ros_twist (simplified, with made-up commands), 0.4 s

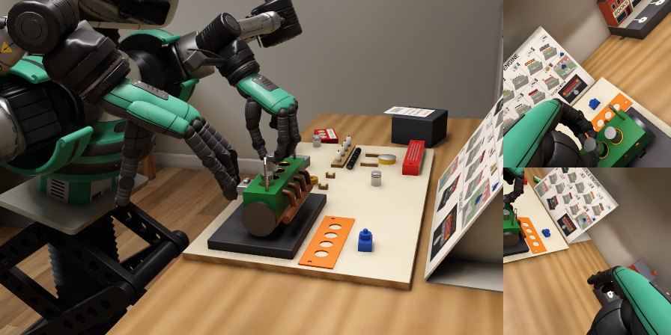R 459 -398 1027, 0 1 -100, 87 50 1, 96, tips 15 -12 123, 21 106 124, 4 106 125, -13 107 122, -28 104 102. L 454 -56 957, -1 1 -100, -98 18 1, 13, tips 15 -31 124, 24 -60 125, 6 -59 125, -10 -43 56, -22 -42 51. Base. Camera 758 -907 1256, -35 87 -34, 93 36 -6

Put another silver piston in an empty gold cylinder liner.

right_twist: {linear: {x: 0.000, y: 0.000, z: 0.000}, angular: {x: 0.00, y: 0.00, z: 0.00}}
right_gripper: {position: 0.096}
right_thumb: {thumb_x: 0.000, thumb_y: 0.000, thumb_z: 0.000}
right_index: {index_x: 0.000, index_y: 0.000, index_z: 0.000}
right_middle: {middle_x: 0.000, middle_y: 0.000, middle_z: 0.000}
right_ring: {ring_x: 0.000, ring_y: 0.000, ring_z: 0.000}
right_little: {little_x: 0.000, little_y: 0.000, little_z: 0.000}
left_twist: {linear: {x: -0.001, y: 0.000, z: -0.020}, angular: {x: 0.00, y: 0.00, z: 0.00}}
left_gripper: {position: 0.000}
left_thumb: {thumb_x: 0.000, thumb_y: 0.000, thumb_z: 0.000}
left_index: {index_x: 0.000, index_y: 0.000, index_z: 0.000}
left_middle: {middle_x: 0.000, middle_y: 0.000, middle_z: 0.000}
left_ring: {ring_x: 0.000, ring_y: 0.000, ring_z: 0.000}
left_little: {little_x: 0.000, little_y: 0.000, little_z: 0.000}
cmd_vel: {linear: {x: 0.000, y: 0.000}, angular: {z: 0.000}}
